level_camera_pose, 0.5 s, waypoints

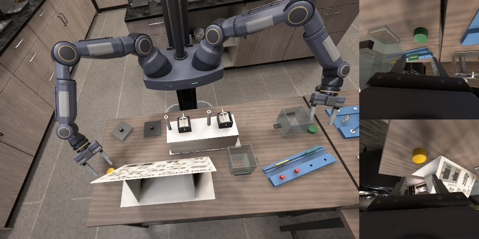R -450 747 264, 48 71 -52, 73 0 68, 66. L 548 746 438, -20 71 -68, 96 0 -29, 66. Base. Camera 832, -11 83 55, 99 13 0
R388687316548571448573500568066 L637686360480571432596500471066 B500500500

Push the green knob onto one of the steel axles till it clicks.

L637703360480571433596500471066
